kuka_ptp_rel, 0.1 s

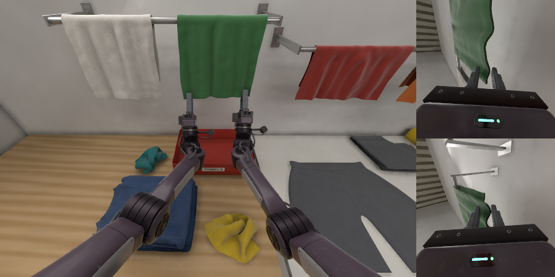R joints 44 -5 -17 42 30 55 -72, 765 -146 399, 57 -1 82, 82 0 -57, 25. L joints 52 -14 -18 25 40 63 -68, 763 75 387, 57 0 82, 82 0 -57, 26. Torso joints 790. Base. Head 0 40. Camera 143 0 690, 76 0 -65, 0 -100 0

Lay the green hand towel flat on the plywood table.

R: PTP_REL {A1 0.03, A2 0.25, A3 -0.26, A4 -0.13, A5 -0.10, A6 0.05, A7 -0.09}
R: GRIP(19.9)
L: GRIP(21.5)
